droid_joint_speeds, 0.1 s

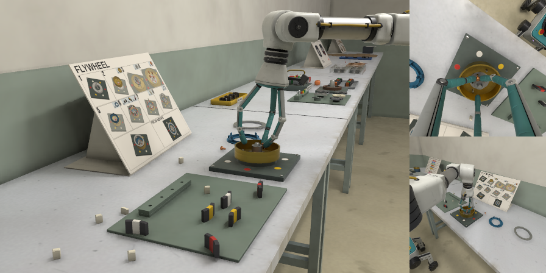R joints 101 84 -92 121 92 -84 -53, 501 -425 55, 10 9 -99, 0 100 9, 34, tips 0 -12 200, 11 6 200, -40 23 200. Torso joints 254. Base. Camera 207 598 356, 39 -88 -26, -91 -41 0

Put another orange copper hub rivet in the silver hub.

[-0.05, -0.02, -0.01, -0.04, 0.02, 0.04, -0.33, 0.83, 0.000, 0.000, 0.000, 0.000, 0.000, 0.000, 0.000, 0.000, 0.000, 0.000, 0.000, 0.000, 0.00]
